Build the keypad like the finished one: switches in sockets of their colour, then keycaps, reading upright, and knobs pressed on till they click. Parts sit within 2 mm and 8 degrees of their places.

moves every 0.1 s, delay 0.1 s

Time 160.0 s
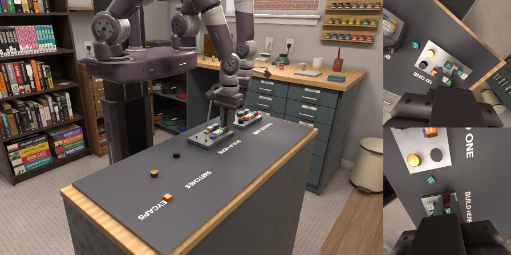C523 R531599481500600500576500435017e497481487 L550592517500600500525500597023e535467530

R499499500
hold
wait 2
R499500500500500500510
hold
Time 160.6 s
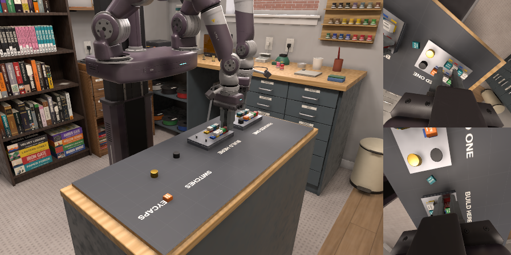C523 R531599481500600500576500435017e497481487 L550592517500600500525500597023e535467530

hold
hold
hold
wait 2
R499497500
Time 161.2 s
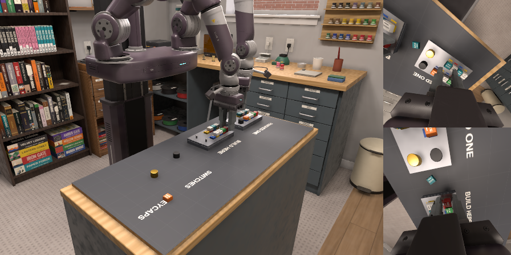C523 R531599481500600500576500435027e497481487 L550592517500600500525500597023e535467530

R499495500
R498493500
R498491500
R497491496500502500500 L495499495
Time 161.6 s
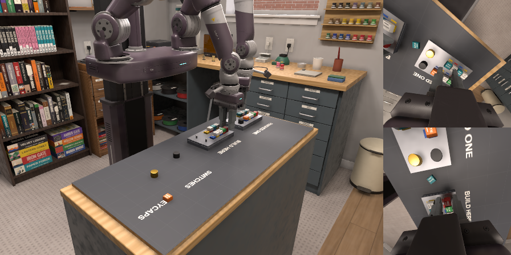C523 R531597481500600500576500435027e496479487 L550592517500600500525500597023e535467530

R494494489500505500500 L489499489
R488497476500511500500 L480501478
R482498464500517500500 L471504467
R476499453500523500500 L467508462
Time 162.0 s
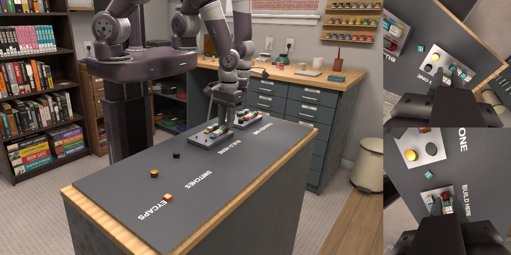C523 R528595474500600500569500427027e493477481 L544592511500600500525500597023e529468524

R472500445500526500500 L468511464
R471500441499528500500 L475511473
R471499440499529500500 L484509483
R471499441499529500500 L492505492
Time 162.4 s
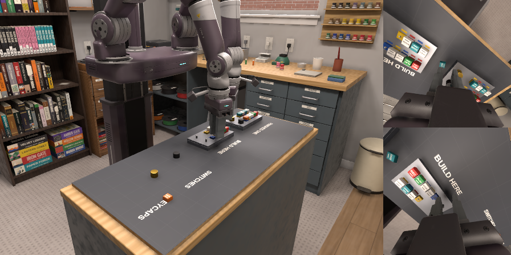C523 R517595452500600501537501407027e486476465 L533597498500600500525500597023e522472515

R470499441499529500500
R470499441499529500500
R471499441499529501500
R471499441499529501500
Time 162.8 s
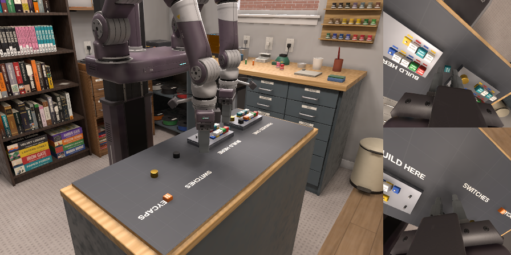C523 R506595427501600501496501400027e477479450 L532598496500600500525500597023e522473514

R471499441499529501500
R471500442499528500500
R473500445499526500500
R476502452499523500500
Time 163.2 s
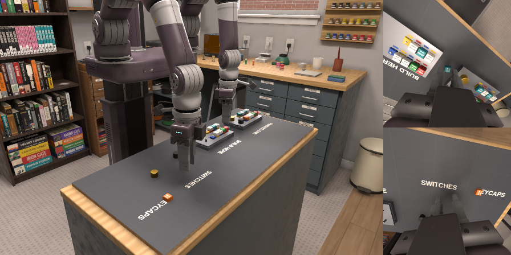C523 R495595403500600501457501410027e468484438 L532598496500600500525500597023e522473514

R480503461499519501500
R486504473499514501500
R492502484499509500500
R497501493
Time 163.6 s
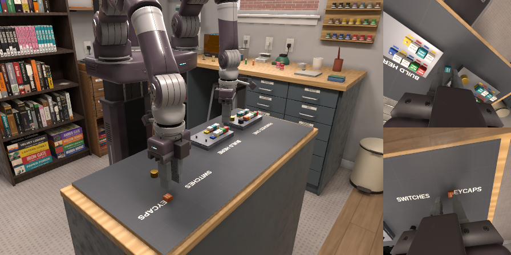C523 R487597388500600501436501423027e464491432 L532598496500600500525500597023e522473514

hold
hold
R500498501
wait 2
L500500502
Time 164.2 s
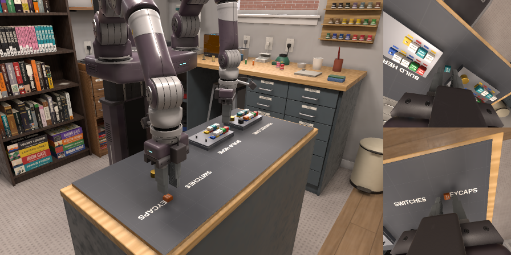C523 R487597387500600500435500424027e464491432 L532598496500600500525500597023e522473514

R501498502 L501500502
hold
L501499502
L500499502
hold
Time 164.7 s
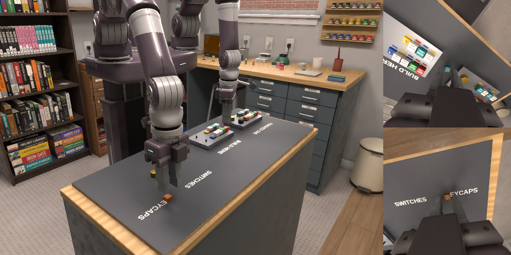C523 R487597387500600500435500424027e464491432 L532598497500600500525500597023e522473514

hold
hold
R500499502
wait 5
L500504502
L499510502
L499516502
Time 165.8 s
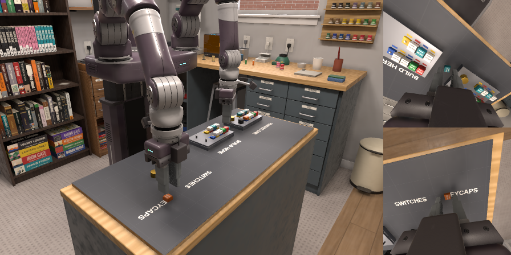C523 R487597387500600500435500424027e464491432 L532599497500600500525500597023e523474514

L499518501
L500514501
L500508501
hold
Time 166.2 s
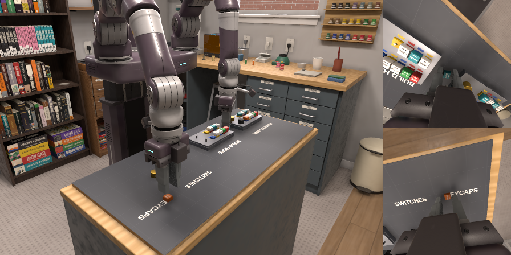C523 R487597387500600500435500424027e464491432 L532606497500600500525500597023e524480511

L500500501
L500499501500499500500
hold
hold
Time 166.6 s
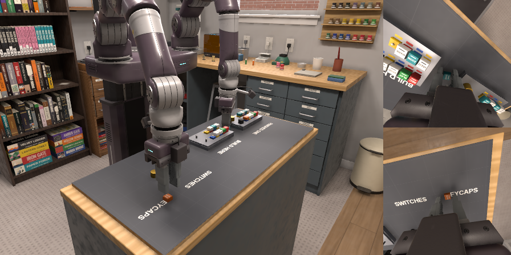C523 R487597387500600500435500424027e464491432 L532606497500600500524500597023e524480511

hold
L500500502500500500477
hold
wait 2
L500496501
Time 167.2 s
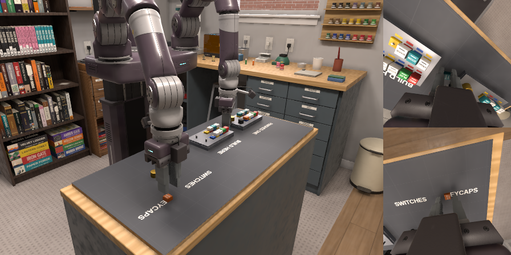C523 R487597387500600500435500424027e464491432 L532606497500600500524500597017e524480511

L500490501
L499482501
L498476501500499500500
L495476497500493500500
